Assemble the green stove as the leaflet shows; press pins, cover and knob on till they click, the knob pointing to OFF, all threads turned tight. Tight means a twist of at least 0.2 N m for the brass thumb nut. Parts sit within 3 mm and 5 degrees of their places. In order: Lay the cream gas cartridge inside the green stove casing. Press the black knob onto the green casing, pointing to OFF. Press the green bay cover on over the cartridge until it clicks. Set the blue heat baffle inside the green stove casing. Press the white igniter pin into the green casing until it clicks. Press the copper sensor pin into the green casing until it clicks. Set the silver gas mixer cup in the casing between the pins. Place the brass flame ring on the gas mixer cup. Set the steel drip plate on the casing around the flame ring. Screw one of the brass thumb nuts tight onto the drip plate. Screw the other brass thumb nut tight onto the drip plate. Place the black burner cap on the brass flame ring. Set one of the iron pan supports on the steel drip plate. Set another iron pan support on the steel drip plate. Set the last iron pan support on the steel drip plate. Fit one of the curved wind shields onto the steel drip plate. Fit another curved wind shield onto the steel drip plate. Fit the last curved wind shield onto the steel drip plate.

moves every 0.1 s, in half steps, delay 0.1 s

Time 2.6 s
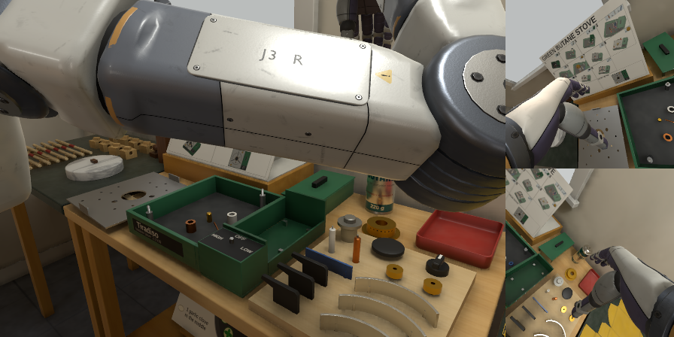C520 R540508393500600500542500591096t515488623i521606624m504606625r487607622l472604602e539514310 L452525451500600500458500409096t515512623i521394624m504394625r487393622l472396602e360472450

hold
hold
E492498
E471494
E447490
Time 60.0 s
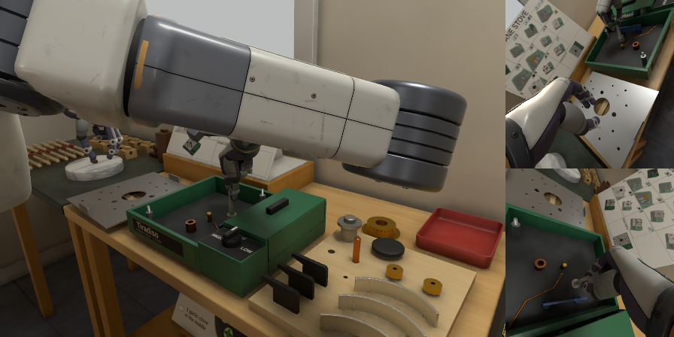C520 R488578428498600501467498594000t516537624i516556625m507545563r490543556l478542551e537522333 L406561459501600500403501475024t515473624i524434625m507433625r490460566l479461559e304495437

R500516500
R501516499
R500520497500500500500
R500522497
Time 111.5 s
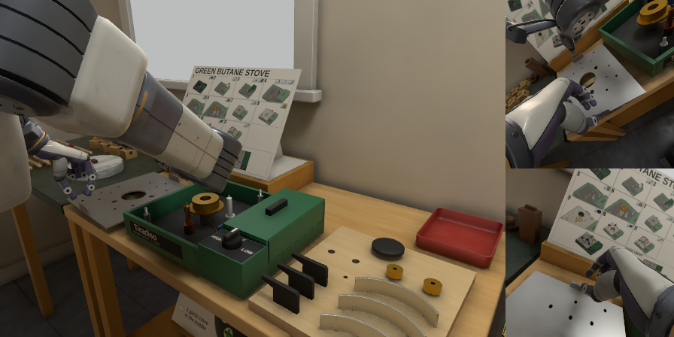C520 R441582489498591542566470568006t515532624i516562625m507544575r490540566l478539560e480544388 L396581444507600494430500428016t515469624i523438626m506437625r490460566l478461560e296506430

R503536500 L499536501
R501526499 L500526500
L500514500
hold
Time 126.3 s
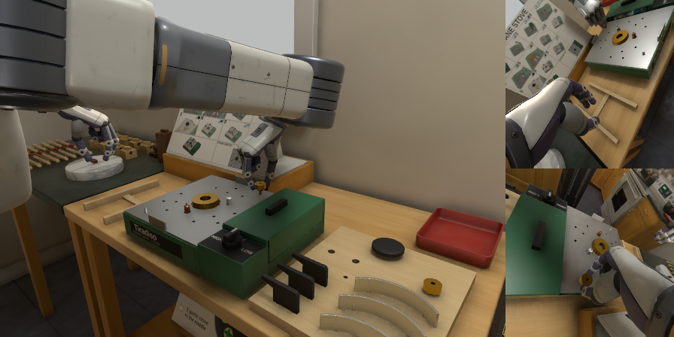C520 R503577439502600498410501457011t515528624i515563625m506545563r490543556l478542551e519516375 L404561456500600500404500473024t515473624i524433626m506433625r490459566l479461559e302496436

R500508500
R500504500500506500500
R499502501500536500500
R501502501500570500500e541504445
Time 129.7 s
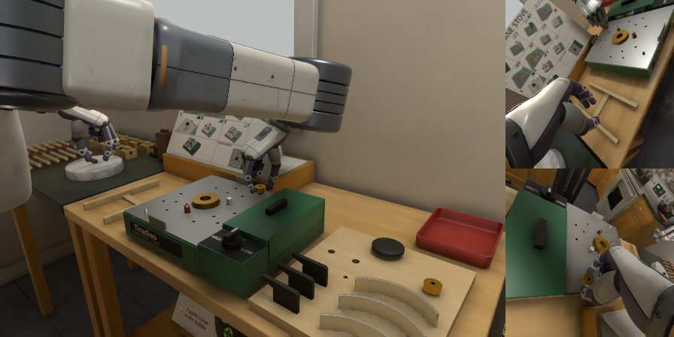C520 R505578438499600500409500458017t514525624i515570625m506544571r490540564l478540558e521517373 L404562456500600500404500474024t515473624i524433626m506433625r490459566l479461559e302496436

R496500516i500496500m500500502
R482502538500500497500i500495500m500500502l500499501
R485500550i500494500
R471502530i500492499m500500501
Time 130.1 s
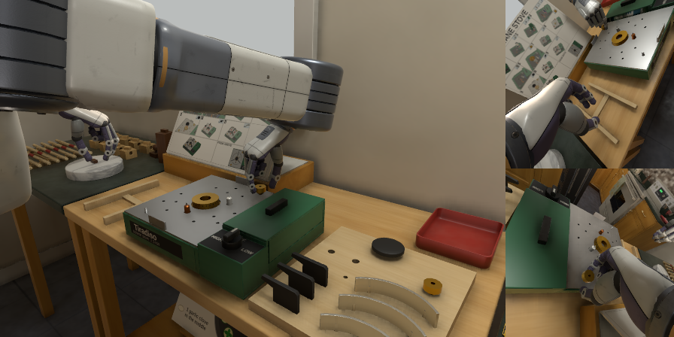C520 R505578441500600500410500457019t514525624i515574626m506544573r490540566l479539559e519517376 L405561456500600500404500474024t515473624i524433626m506433625r490459566l479461559e302496436

R449502495i500491498e513500484
R466502466i500499499m500500501
R505498460i500502500
R521500456
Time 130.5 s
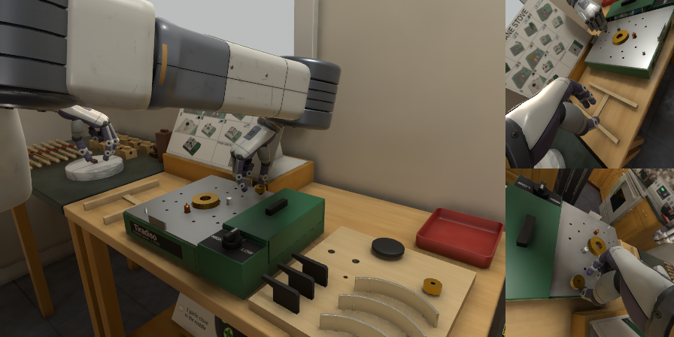C520 R499578440501600500410501457015t512525624i515566625m507544574r490540566l478539559e518517376 L404561456500600500404500474024t515473624i524433626m506433625r490459566l479461559e302496436

R517502452t506502501
R532502473t509506500
R552500504t509510499
R533498529t504506499
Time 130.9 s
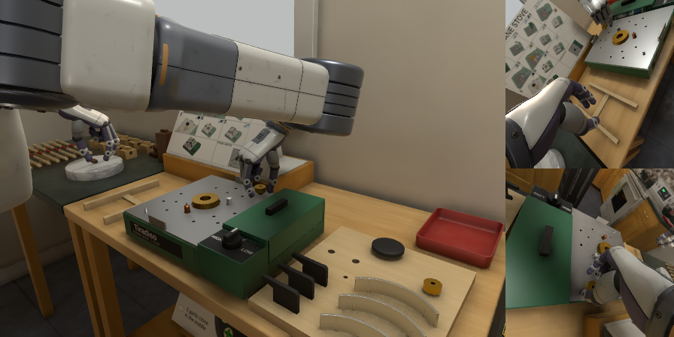C520 R506578434500600500410500457016t516525624i515568625m507544574r490540566l478539559e523517370 L405561456500600500404500473024t515473624i524433626m506433625r490459566l479461559e302496436

R493502538t499501500
R479502544t498499500
R485500552
R472502529t499499500i499494499
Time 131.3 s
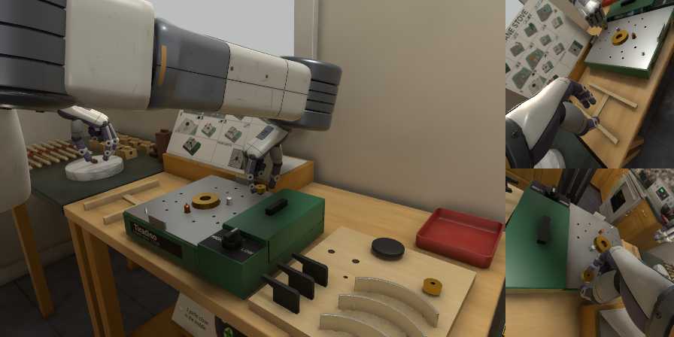C520 R505578441500600500410500457018t516526624i515574626m507544574r490540566l478539559e518517376 L404561456500600500404500474024t515473624i524433626m506433625r490459566l479461559e302496436

R449502492i499493499e517500480
R466502466i499498500
R504498459
R521500456
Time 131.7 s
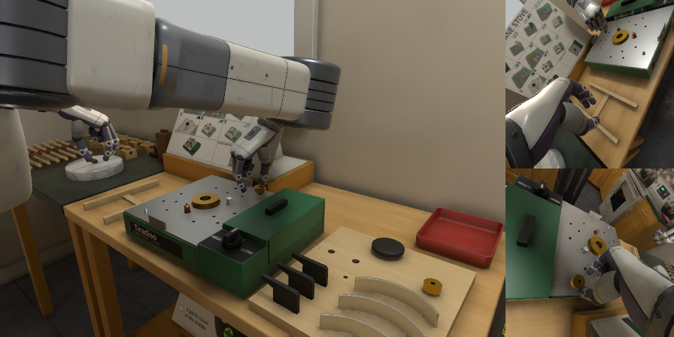C520 R499578440501600500410501457016t513524624i515568625m507544574r490540566l478539559e518517376 L404561456500600500404500473024t515473624i524433626m506433625r490459566l479461559e302496436

R517502452i501500500
R532502473t508506500
R552500504t507510499
R533498529
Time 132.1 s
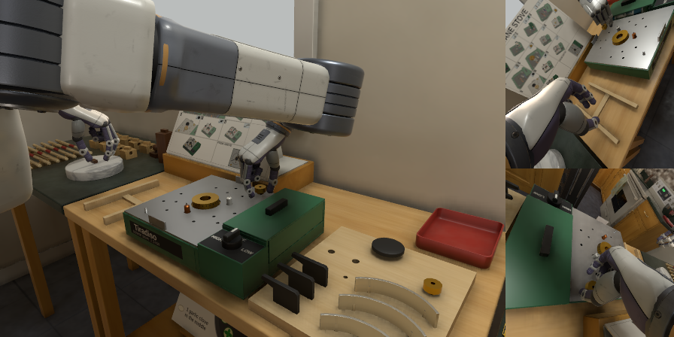C520 R505578434500600500410501457017t515523625i516568625m507544574r490540566l478539559e524517369 L405561456500600500404500474024t515473624i524433626m506433625r490459566l479461559e302496436

R493500538t499501500i499500500
R479502544
R485500552
R471502527t499499500i499494499
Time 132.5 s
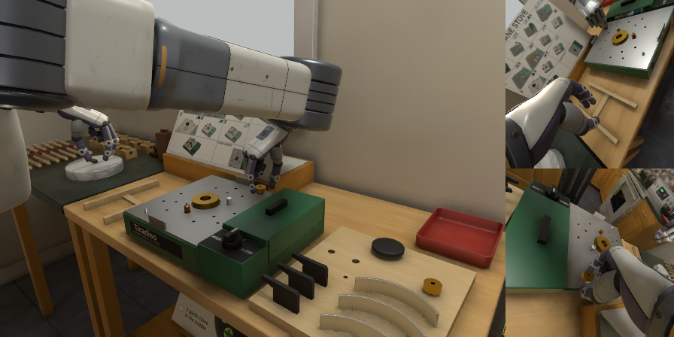C520 R505578442500600500410500457018t515526624i514573626m507544574r490540566l478539559e516517379 L404561456500600500404500473024t515473624i524433626m506433625r490459566l479461559e302496436

R448502493i500493499e515500481
R466502466i500498500
R505498460
R521500456i500501500
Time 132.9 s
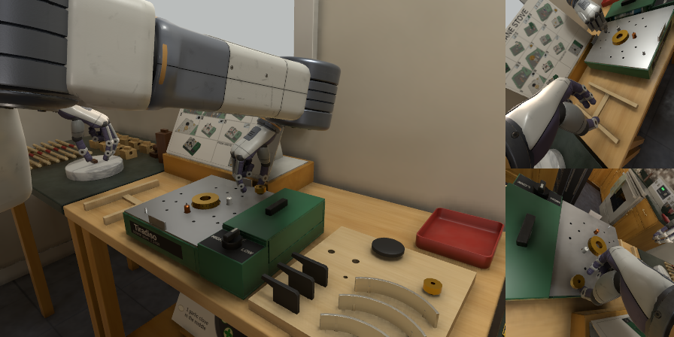C520 R499578439501600501410501457017t510524624i515568625m507544574r490540566l478539559e520517375 L404561456500600500404500473024t515473624i524433626m506433625r490459566l479461559e302496436

R517502452t505502500
R531502471t508506500
R552500504t508510499
R533498529
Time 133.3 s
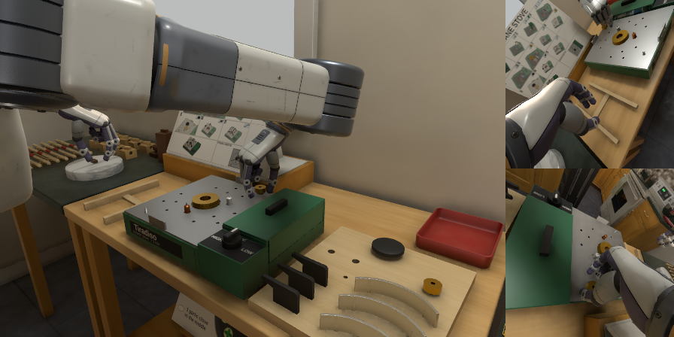C520 R505579434500600500410501457017t515524625i515569625m507544574r490540566l478539559e524517369 L405561456500600500404500474024t515473624i524433626m506433625r490459566l479461559e302496436

R495500540t500501500
R478502545t498499500
R485500552
R471502527t499499500i500493499
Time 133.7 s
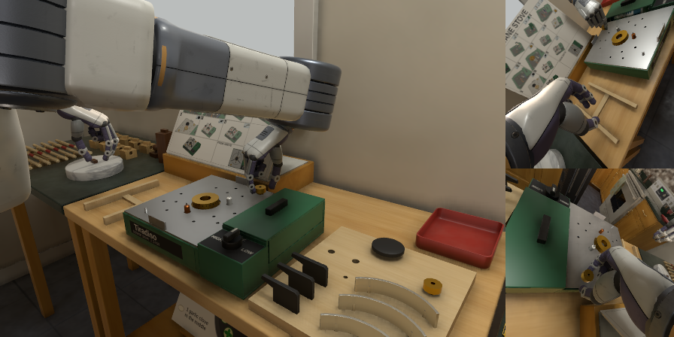C520 R505578442500600500410500457018t516526624i514573626m507544574r490540566l478539559e516517379 L404561456500600500404500473024t515473624i524433626m506433625r490459566l479461559e302496436

R449502492i501493499e515502481
R466500466i500498500e535502462
R504498459e535498459
R521500456i500501500
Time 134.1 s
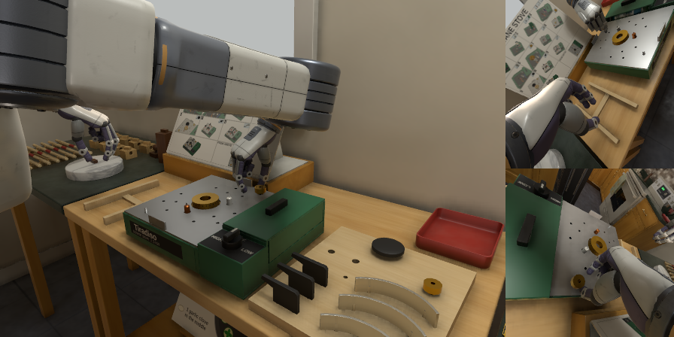C520 R499578440501600500410501457016t513525624i515568625m507544574r490540566l478539559e518517376 L404561456500600500404500473024t515473624i524433626m506433625r490459566l479461559e302496436

R517502452
R531502471t507506500
R550500504t507510499
R533498529t503505499
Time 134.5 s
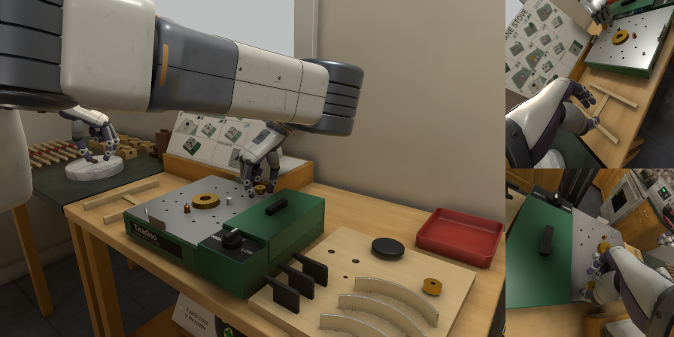C520 R506579434500600500410501457016t516525624i515568625m507544574r490540566l478539559e523517370 L405561456500600500404500473024t515473624i524433626m506433625r490459566l479461559e302496436

R495500540t500501500
R479502544
R483500551t498499501
R471502527t499499500i499494499
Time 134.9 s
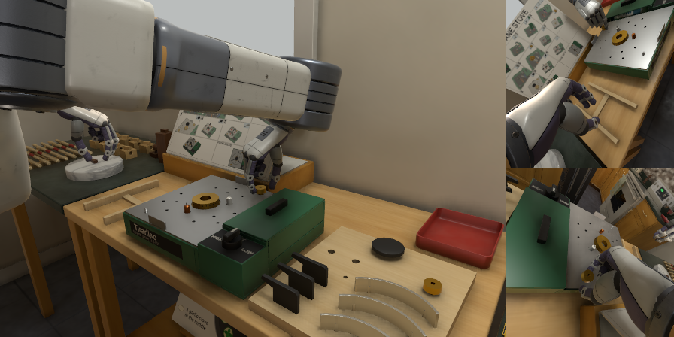C520 R505578441500600500410500457018t516526624i515574626m507544574r490540566l478539559e518517376 L404561456500600500404500474024t515473624i524433626m506433625r490459566l479461559e302496436

R450502493i499493499
R466502466i500498500e535500462
R505498460e534496463
R519498457i500501500
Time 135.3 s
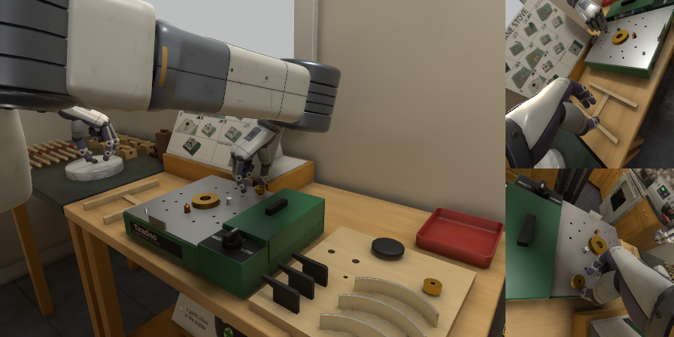C520 R499579440501600500410501457016t512524624i515568625m507544574r490540566l478539559e518518376 L404561456500600500404500473024t515473624i524433626m506433625r490459566l479461559e302496436

R515502453
R510502482t508506500
R511502517t508511499
R507500532t505510499
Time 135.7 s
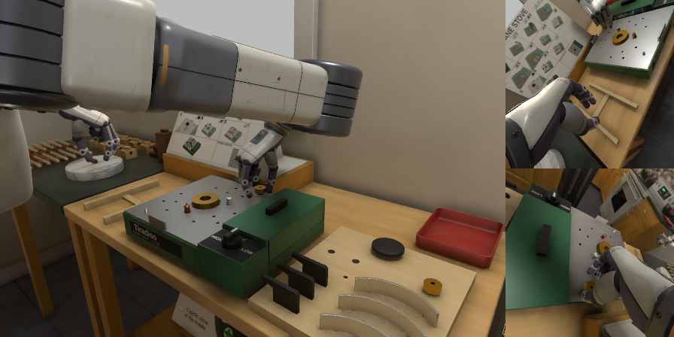C520 R502579435501600500410501457020t515521625i515569625m507544574r490540566l478539559e523517369 L405561456500600500404500474024t515473624i524433626m506433625r490459566l479461559e302496436

Rt502507499
R501500507t500504500
Rt498503500
Rt497502500
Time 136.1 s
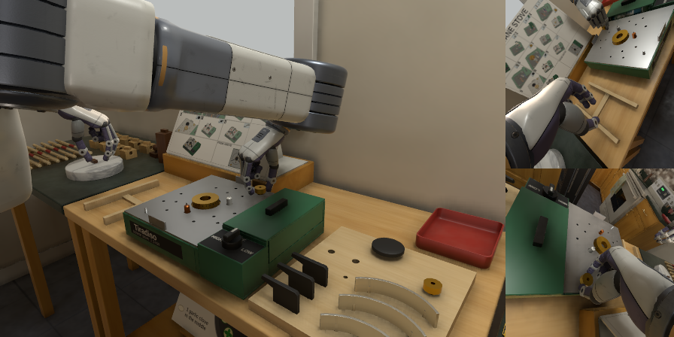C520 R503579439500600500410500457013t519528624i515569625m507544574r490540566l478539559e520517374 L404562456500600500404500474024t515473624i524433626m506433625r490459566l479461559e302496436

Rt497501500
hold
R497502503t497500499
hold
